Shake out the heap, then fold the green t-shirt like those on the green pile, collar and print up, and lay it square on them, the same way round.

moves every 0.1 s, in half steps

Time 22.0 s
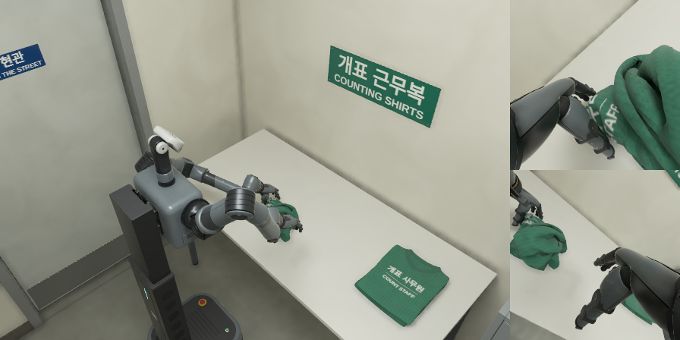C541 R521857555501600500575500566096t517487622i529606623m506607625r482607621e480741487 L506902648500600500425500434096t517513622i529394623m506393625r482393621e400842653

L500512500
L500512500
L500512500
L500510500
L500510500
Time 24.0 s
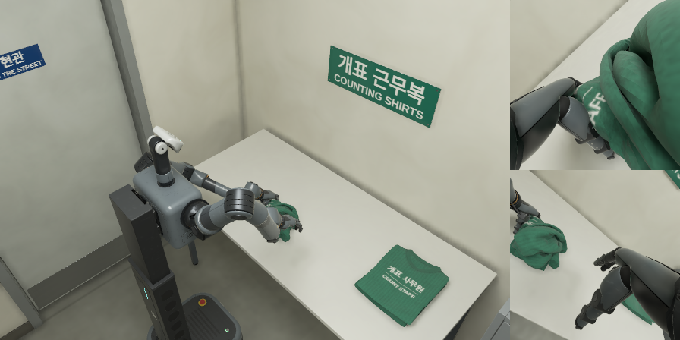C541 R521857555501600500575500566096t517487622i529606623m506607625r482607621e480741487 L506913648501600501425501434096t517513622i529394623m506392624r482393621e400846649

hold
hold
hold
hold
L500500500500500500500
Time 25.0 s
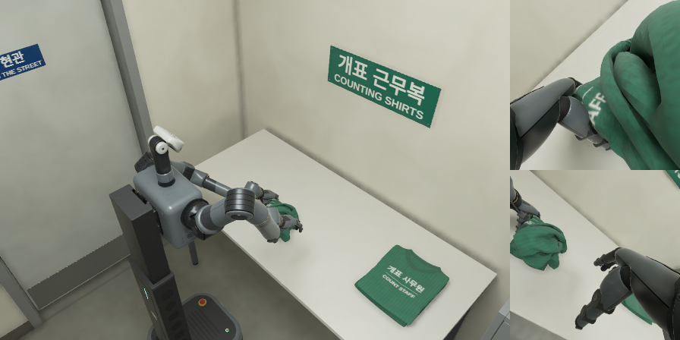C541 R521857555501600500575500566096t517487622i529606623m506607625r482607621e480741487 L507912648501600501425501434084t517500625i528401626m506396625r483400621e400846649

Lt500501500i500501500m500504500r500504500
Lr500503500
Lt500503500
L500504500t500497500i500500499m500502500
Lt500490501i500504500m500504500r500501500
Lt500486501i500506500m500505500
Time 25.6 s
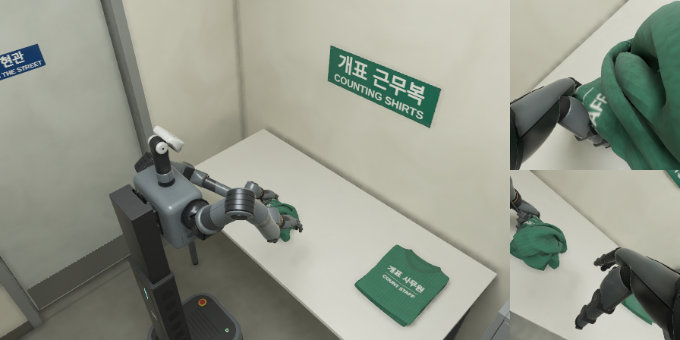C541 R521857555501600500575500566096t517487622i529606623m506607625r482607621e480741487 L507912648501600501425501434076t517497626i528407627m506402625r483404621e400846649

Li500504500r500501500
Lt501483500i500507499m500505500r500501500
Lr500502500
L499506502t501483498i500507499m500505500
L499504502500500500500t502484497i500506499m500505500r500503500
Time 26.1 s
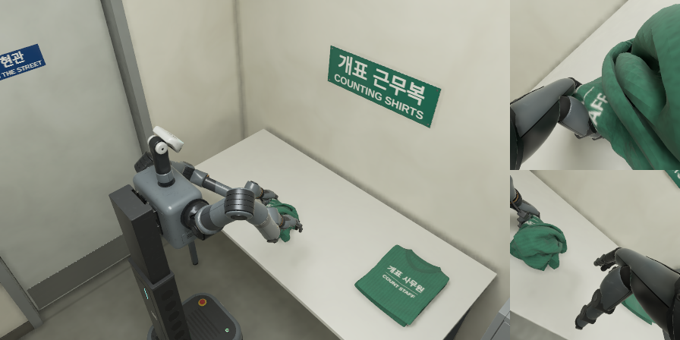C541 R521857555501600500575500566096t517487622i529606623m506607625r482607621e480741487 L507912648500600500425500434053t517482626i527417627m506409625r483406621e400846649

L500504503t502485497i500507499m500505500r500504500
Lt502483493i499517496m500517498r501508500
Lt500490495i499514496m500514498
Lt499507500i500502499m500505500r500503500
Lt498526504i501486501m500492501
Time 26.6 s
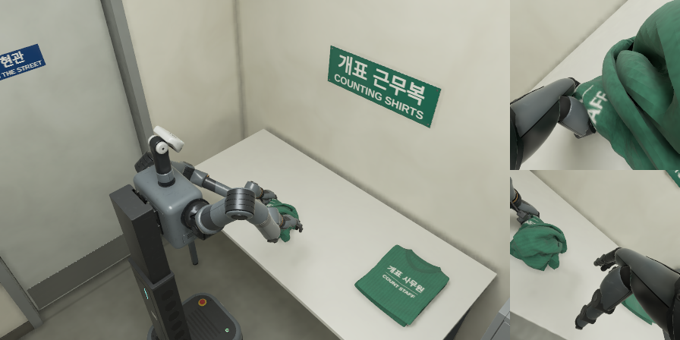C541 R521857555501600500575500566096t517487622i529606623m506607625r482607621e480741487 L507913648500600500425500434020t518464620i526431623m506425623r484414621e400846649

Lt499529503i502482501m500489501r500499500
Li501485500m500492500
Lt500511500
Lt500504500i500498500m500498500
Li500501500
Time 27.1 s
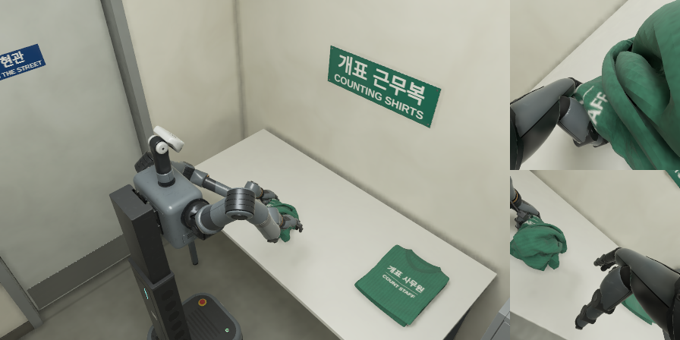C541 R521857555501600500575500566096t517487622i529606623m506607625r482607621e480741487 L507912648500600500425500434064t517493623i527412624m506414624r484414621e400846649

hold
L500502500m500499500
L500504500t500498500i500501500m500500501r500504500
Lt500493500i500504500m500501500r501506500
Lt500488500i500507500m500503500
L500506500t501485499i499508500m500505500
Lt501479497i499511499m500508499r500503500
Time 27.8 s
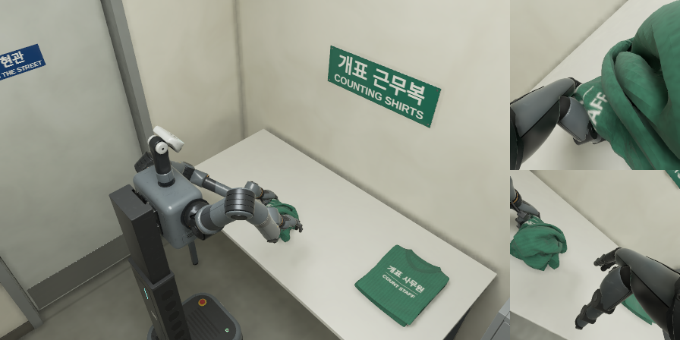C541 R521857555501600500575500566096t517487622i529606623m506607625r482607621e480741487 L507912648500600500425500434048t517483623i527421624m506417624r484419621e400846649

L499504502t501483498m500507500r500505500
Lt501488498i499509499m500508499r501507500
Lt500497500m500506500r501508500
Lt500501501i500503500r501507500
L498504499t499504502m500503501r500505500
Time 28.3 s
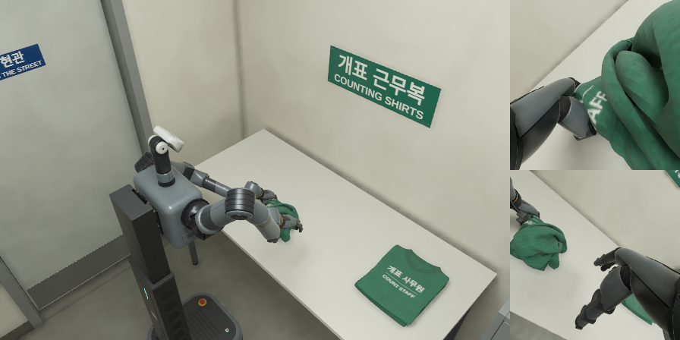C541 R521857555501600500575500566096t517487622i529606623m506607625r482607621e480741487 L507913648501600500425501434025t518470622i526429624m506427624r485429621e400846649

Lr500504500
Lt499504501i500501501r500503500
hold
Lt500505501i500500501r500498500
Lt500502501r500499500
Lt500497500i500502500m500501500r500501500
Lt501490498i500505499m500503499r500503500
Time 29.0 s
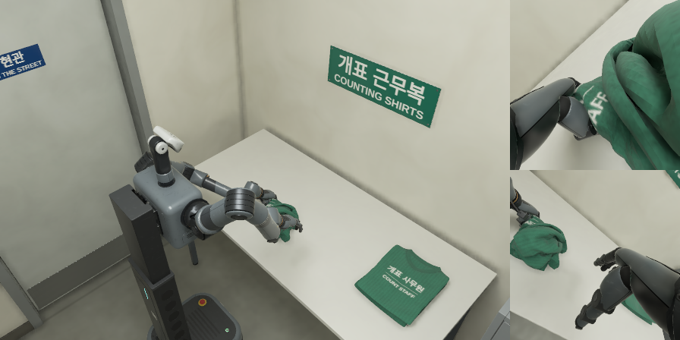C541 R521857555501600500575500566096t517487622i529606623m506607625r482607621e480741487 L507912648501600500425501434027t517473623i526430625m506429624r486433621e400846649

L499504502t501483495i499510497m500505498
Lt502476492i499515496m500508498r500502500
Lt502480492i499513496m500507498
Lt502485494i499510497m500506499r500502500
L498502499i499510497m500505499r500503500
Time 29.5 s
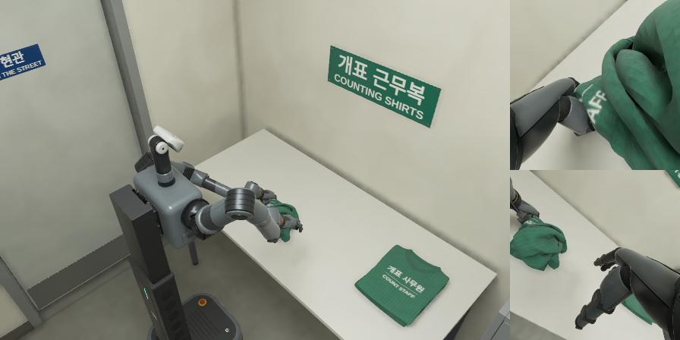C541 R521857555501600500575500566096t517487622i529606623m506607625r482607621e480741487 L507913648500600500425500434003t518456619i525438623m506436623r486436621e400846649

Lt502487494i499511497m500505499r500503500
Lt502486494i499512497m500506499r500503500
L500504500t502487495
Lt501488495i499511497r500502500
Lt502484493i499513496m500506498r500502500
Lt502483493m500507498r500502500
L500504500
Lt502482492i499514495r500501500
Li499515495m500508497r500502500
L500504500
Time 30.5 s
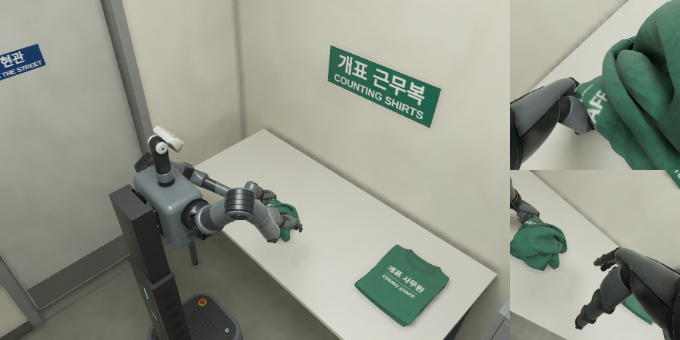C541 R521857555501600500575500566096t517487622i529606623m506607625r482607621e480741487 L507913648501600500425501434002t518457620i525439624m506438624r486442621e400846649

hold
Lt502481491
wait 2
L501490498
L501476498
L503454500i499516494
L503438500
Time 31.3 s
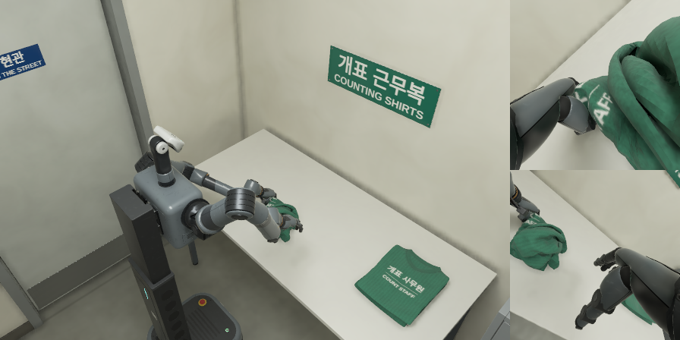C541 R521857555500600500575500566096t517487622i529606623m506607625r482607621e480741487 L507909648500600500425500434002t518457620i525439624m506438624r487443621e399845651

L506424500
L506416500e506472524
L504412498500502500500
L503412497503504497500
L501412496507506492500
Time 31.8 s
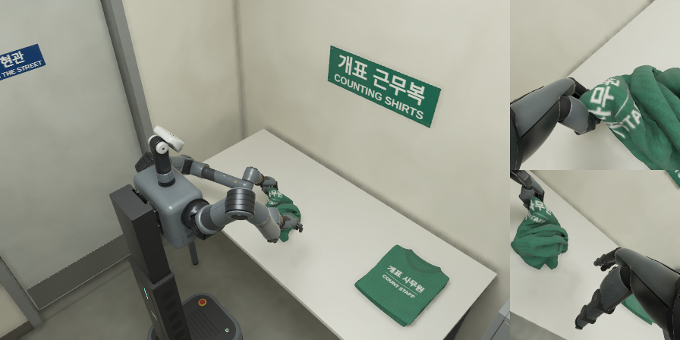C541 R521857555500600500575500566096t517487622i529606623m506607625r482607621e480741487 L508888648501600501424501435002t518457620i525439624m506438624r487443621e400839656

L501412496509508487500
L500412497510508485500e489478522
L500412497510508485500e489476522
L501412496510510485500e491478519
L501414496510510485500e490478518
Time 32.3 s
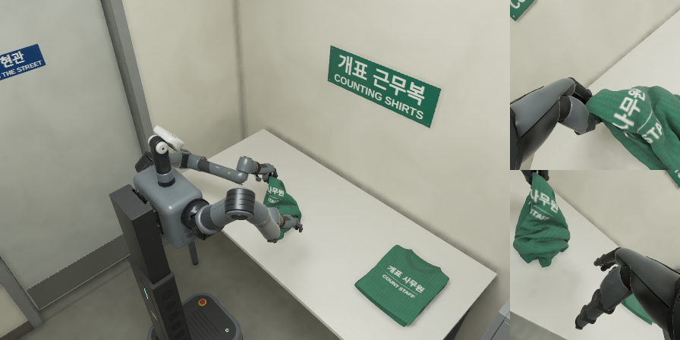C541 R521857555500600500575500566096t517487622i529606623m506607625r482607621e480741487 L508862647516598510420518442001t518456620i525439624m506439624r487443621e397834661

L500414497510510485500e493478518
L500412497509510484500e494478516
L500412497509508484500e494476516
L500412497510508485500
L498414499510510485500
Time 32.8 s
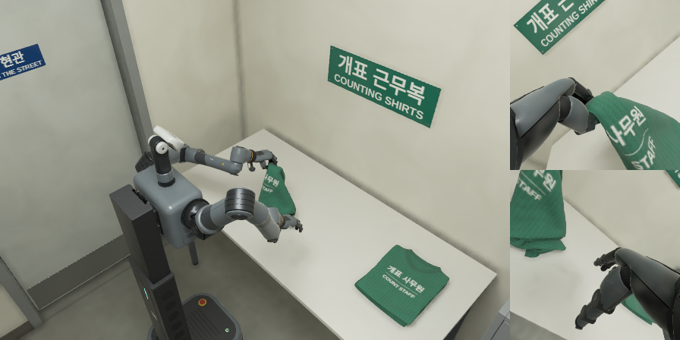C541 R521857555501600500575500566096t517487622i529606623m506607625r482607621e480741487 L509841646529594516420533450001t518456620i525439624m506439624r487443621e395827666

L500414497510510485500
L498414499512510484500
L498412499510510482500e495472515
L497414500507508482500e495470515
L497414500506508484500
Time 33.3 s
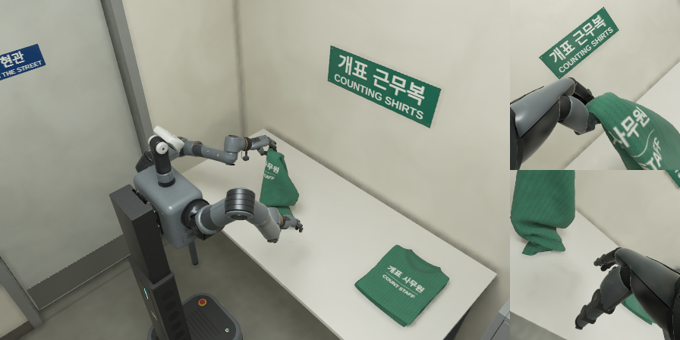C541 R521857555501600500575500566096t517487622i529606623m506607625r482607621e480741487 L509815646546586522423551462001t517456620i525439624m506439624r487443621e394821669

L499414502506508484500
L496414502506508484500
L495412503504508483500r500501500
L495412503504510483500e495474509
L495414503506510481500e491472511
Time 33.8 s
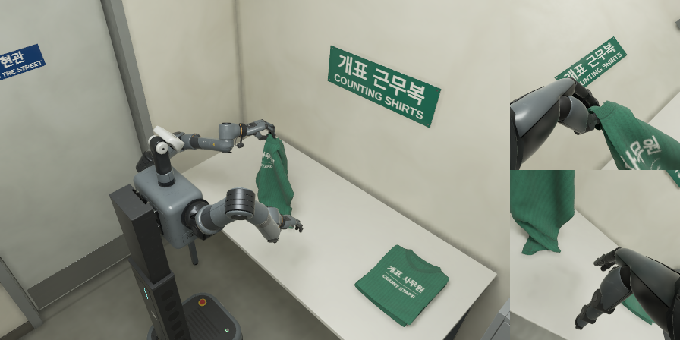C541 R521857555500600500575500566096t517487622i529606623m506607625r482607621e480741487 L508794647559578522428563470000t517456620i525440624m506439624r487443621e394814671

L493412505506508481500m500507498
L495414506506508484500
L495414506506508484500
L493414505504508483500t504481491m500507497
L492414506504508483500
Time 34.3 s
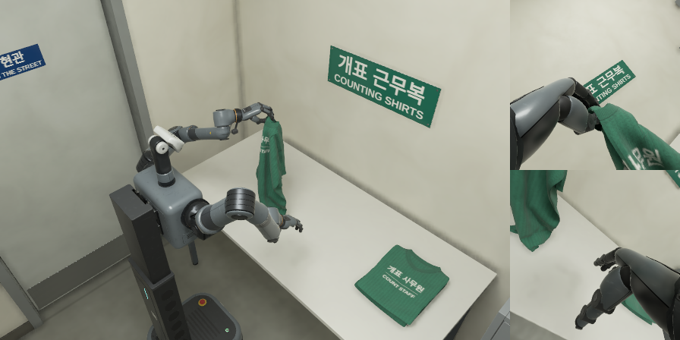C541 R521857555501600500575500566096t517487622i529606623m506607625r482607621e480741487 L507768648573566520438576480000t516455620i525440624m506440624r487444621e393808673

L491414508506508481500
L492416509507508482500i499516494e495472506
L493422508506508484500e499472504
L493432505503508487500r500501500
L495450503502506489500
